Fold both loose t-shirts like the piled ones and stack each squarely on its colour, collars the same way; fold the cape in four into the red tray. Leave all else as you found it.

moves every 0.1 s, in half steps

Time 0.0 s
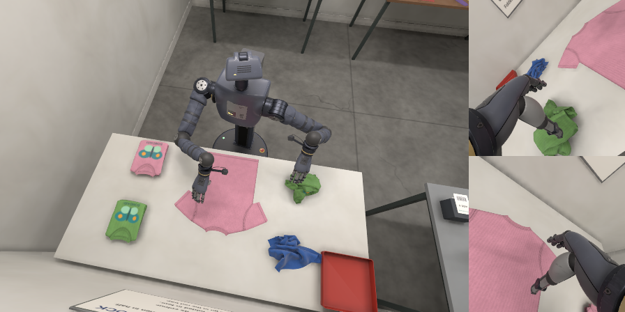C566 R464781323500600500466500406096t515488623i521606624m504606625r487607622l472604602e426773398 L585771350500600500534500594096t515512623i521394624m504394625r487393622l472396602e637777413

hold
R478492515500502500500e472490509 L497494494499504501500
R445482538500504500500e427474528 L490486485496508504500
R420476553500504500500e409472541 L484478479493510504500
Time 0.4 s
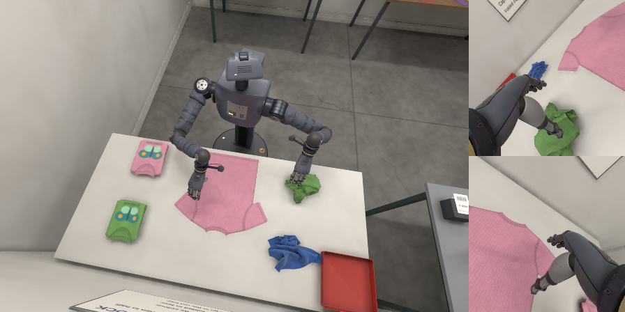C566 R457778328500600500464500407096t515488623i521606624m504606625r487607622l472604602e419771401 L584769348498600498537503593096t515512623i521394624m504394625r487393622l472396602e637776412

R413476558500504500500e421488546 L481476479492512506500
R415474558501506499500e429492549 L484478479492512506500
R418474558501506499500e427478555 L488480478492512506500
R417474556500506500500e421462563 L487480476493512504500
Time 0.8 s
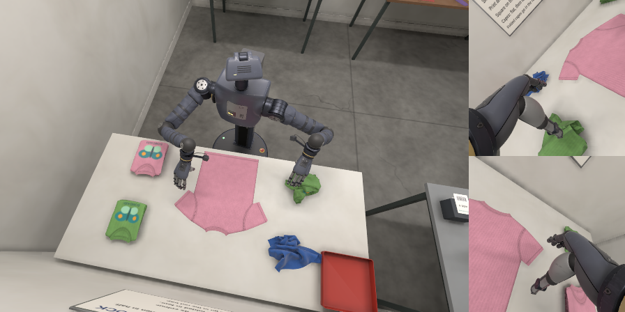C566 R439773341500600500461500408096t515488623i521606624m504606625r487607622l472604602e402767412 L581764343493600493545509589096t515512623i521394624m504394625r487393622l472396602e637772409

R414474556500506500500e424460569 L484478479493512504500
R415476558 L484476479492512506500
R417474556501504501500e443470572 L485478478493512507500
R417474556501506501500e447464577 L487480476493512507500
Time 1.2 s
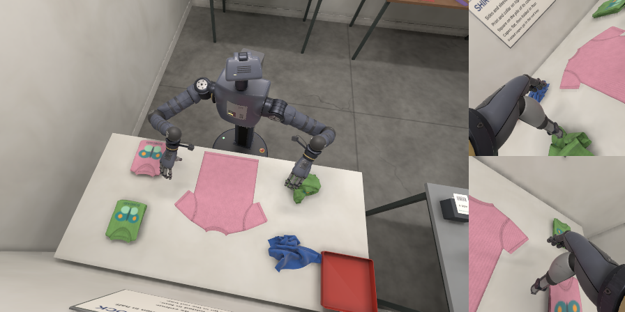C566 R420768353499600500457499410096t515488623i521606624m504606625r487607622l472604602e387761427 L577759338489599489553516583096t515512623i521394624m504394625r487393622l472396602e638768407

R417474556501506499500e454476581 L485480478492512506500
R417476556501506499500e464486576 L484478479492512506500
R415476558e470486576 L485478478492512506500
R417476556500504500500e473484581 L485480478493512504500
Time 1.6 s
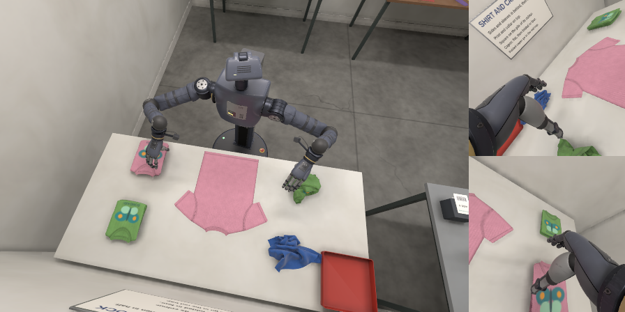C566 R402762365500600500454500411096t515488623i521606624m504606625r487607622l472604602e379756444 L573755333483597484560523577096t515512623i521394624m504394625r487393622l472396602e638764404

R417474556500506500500e478482578 L487478476493512504500
R417474556501506501500 L485478478492512506500
R417476556501506501500 L485480478492512506500
R417476556500506500500 L485480478492512506500
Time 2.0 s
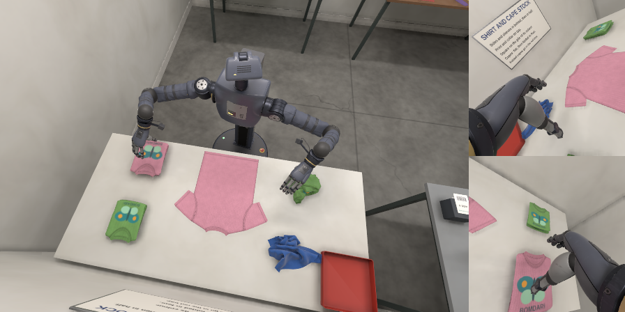C566 R384757377500600500450500413096t515488623i521606624m504606625r487607622l472604602e375752461 L570750328478596481565529570096t515512623i521394624m504394625r487393622l472396602e639758402

R415474558500506500500 L485480478493512507500
R415474558500506500500 L485478478493512507500
R417476556500506500500 L487478476492512506500
R417476556500506500500 L487480476492512506500
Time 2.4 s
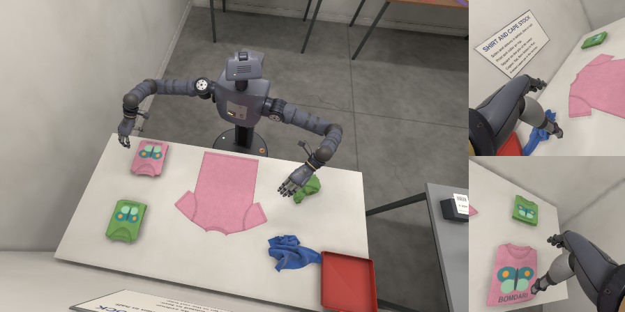C566 R366752390500600500446500416096t515488623i521606624m504606625r487607622l472604602e374748476 L567745323472593478570536562096t515512623i521394624m504394625r487393622l472396602e639752401

R417474556 L485480478492512506500
R417474556500504500500 L485478478493512504500
R417476556500506500500 L487478476493512504500
R439482541 L490484482495508506500
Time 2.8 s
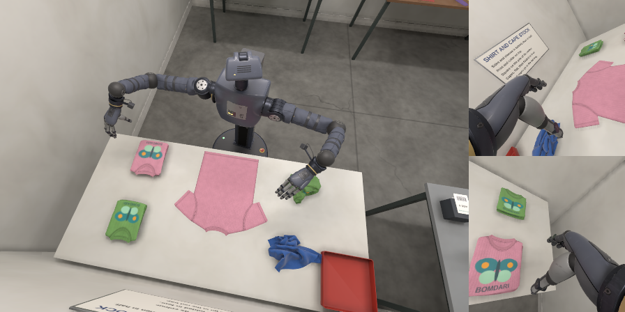C566 R348746402501600500443500418096t515488623i521606624m504606625r487607622l472604602e375745484 L563741318466591476574541553096t515512623i521394624m504394625r487393622l472396602e639742399

R474492519
hold
R501500499501502501500 L501502499500500500500
L500500500
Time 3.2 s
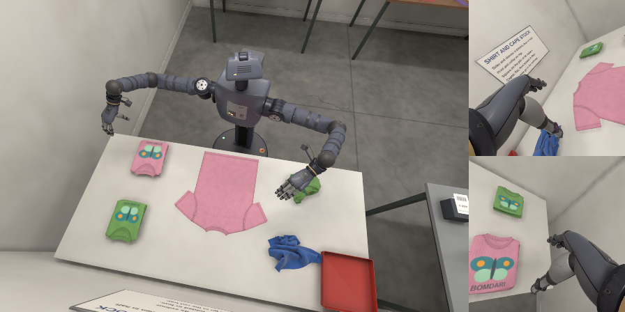C566 R346746403500600500443500418096t515488623i521606624m504606625r487607622l472604602e376745485 L563741317465590475574543552096t515512623i521394624m504394625r487393622l472396602e639741399

hold
hold
B500500502
B500500512
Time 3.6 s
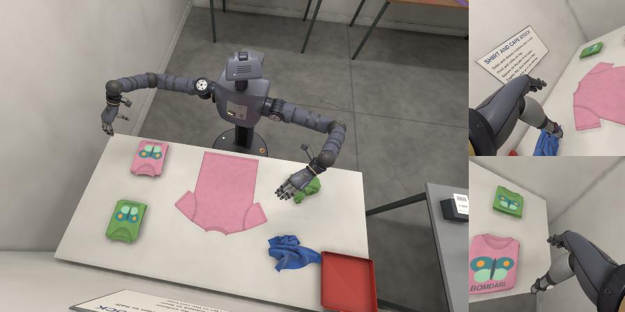C566 R347746402500600500443500418096t515488623i521606624m504606625r487607622l472604602e375745485 L563741317465591475574542553096t515512623i521394624m504394625r487393622l472396602e639741399

B500500530
R503500497 L503500500 B500500547
B500500553
B500500547
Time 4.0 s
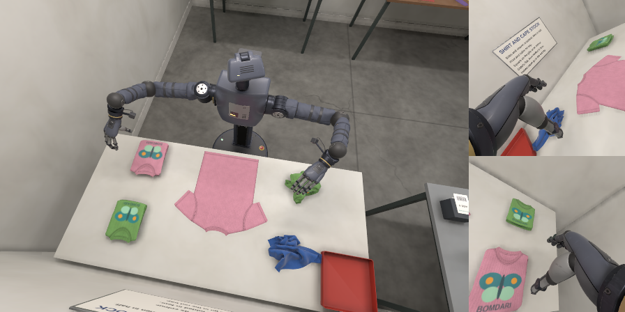C566 R357746380500600500455500411096t515488623i521606624m504606625r487607622l472604602e374745468 L583741325469591471566542562096t515512623i521394624m504394625r487393622l472396602e646741414

L501500501 B500500532
hold
R494500503 L494498500
hold
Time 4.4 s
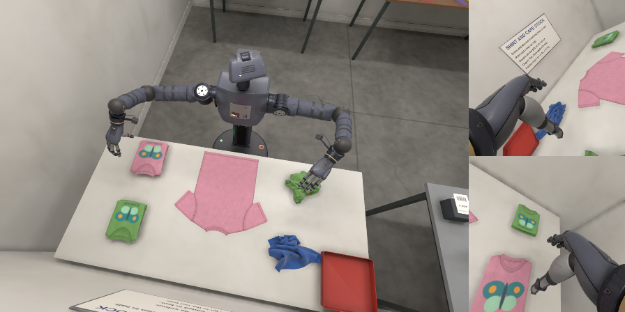C566 R360746374500600500458500409096t515488623i521606624m504606625r487607622l472604602e375745460 L588740328470590470563543565096t515512623i521394624m504394625r487393622l472396602e649741422

hold
hold
hold
L503500500
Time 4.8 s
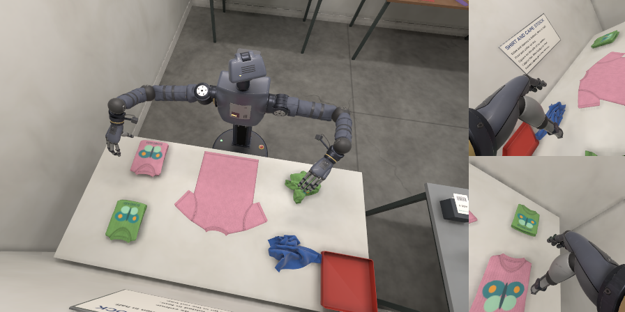C566 R360746374500600500458500409096t515488623i521606624m504606625r487607622l472604602e374745460 L588741328470591470564542564096t515512623i521394624m504394625r487393622l472396602e649741422

L507504498
L521510495500498500500
L535520492501494501500
L545530487501494501500
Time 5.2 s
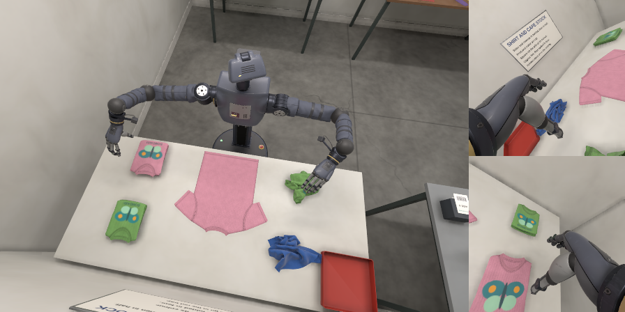C566 R360746374500600500458500409096t515488623i521606624m504606625r487607622l472604602e374745460 L594744326470591470562542566096t515512623i521394624m504394625r487393622l472396602e649744422

L550542484503494500500e497548500
L553554481504496501500e494560492
L547564479506498503500e490566485
L539578476507500501500e484568479
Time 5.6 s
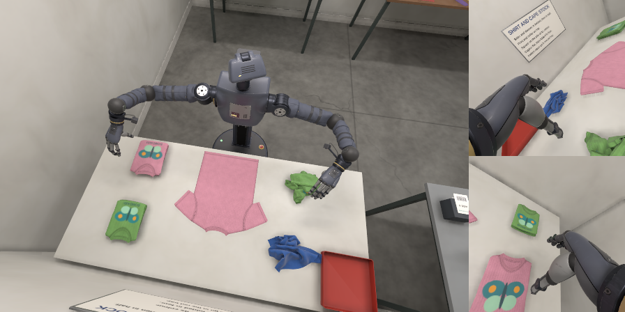C566 R360746374500600500458500409096t515488623i521606624m504606625r487607622l472604602e374745460 L605756322470591472559541569096t515512623i521394624m504394625r487393622l472396602e647756421

L523586472508504500500e476570470
L502592469511510500500e469568457
L478594465513514498500e462564447
L455590463510520495500e453558436
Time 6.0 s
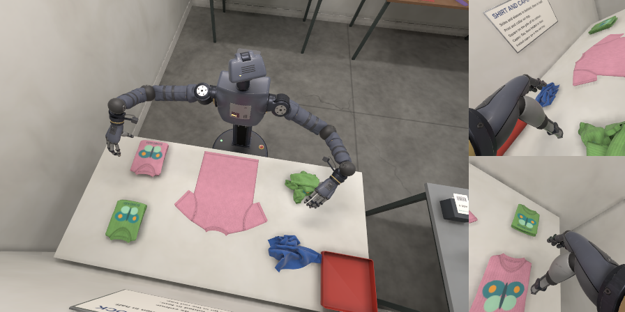C566 R360746374500600500458500409096t515488623i521606624m504606625r487607622l472604602e374745460 L603776316468593482565535567096t515512623i521394624m504394625r487393622l472396602e641771412

L432582461508526494500e444550428
L414570460508532491500e437538418
L401556462507534487500
L394540466505536486500
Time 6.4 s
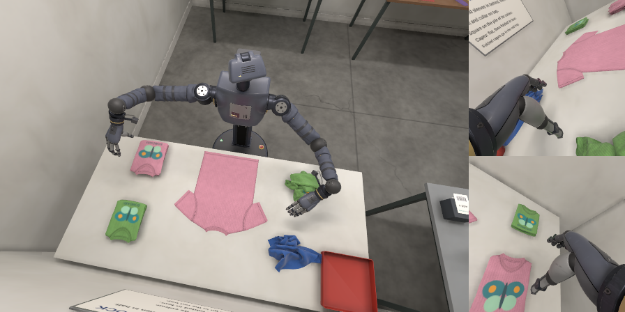C566 R360746374500600500458500409096t515488623i521606624m504606625r487607622l472604602e374745460 L584791308473596495582526551096t515512623i521394624m504394625r487393622l472396602e628779395

L394526472502536483500
L399514476499536480500
L406504480499534480500
L416494484498532482500
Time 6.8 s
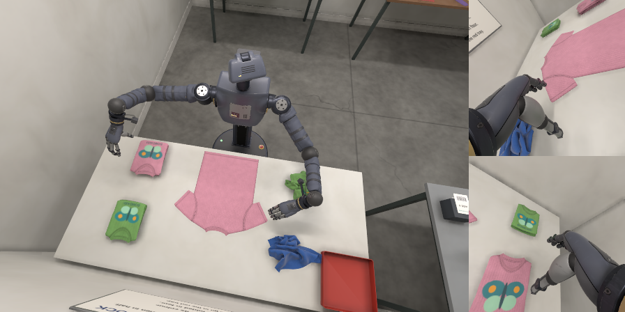C566 R360746374500600500458500409096t515488623i521606624m504606625r487607622l472604602e374745460 L563793303486599502595513527096t515512623i521394624m504394625r487393622l472396602e612777378

L429490488497528480500
L443488493497522483500e459470464
L457488496497516486500
L473490497497512492500
